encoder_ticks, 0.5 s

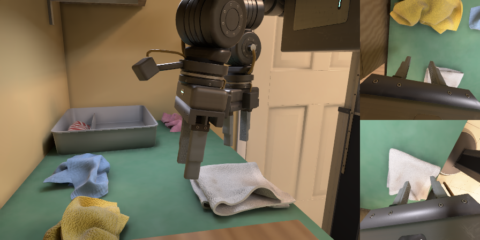R joints 89 -17 -112 91 -66 -1 75, 384 102 109, -1 4 -100, -85 -53 -1, 52. L joints 93 41 -111 101 -66 -8 -30, 544 308 143, 14 0 -99, 2 -100 0, 46. Torso joints 783. Base. Camera 617 674 301, -16 -96 -24, -99 16 0
3061,1860,776,3079,1296,2032,2900,52,3107,2514,783,3195,1292,1954,1704,46,783,0,0,2048

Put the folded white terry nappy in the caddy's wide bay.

3068,1851,713,3053,1353,2055,2635,52,3100,2512,781,3189,1298,1950,1700,46,789,0,0,2048
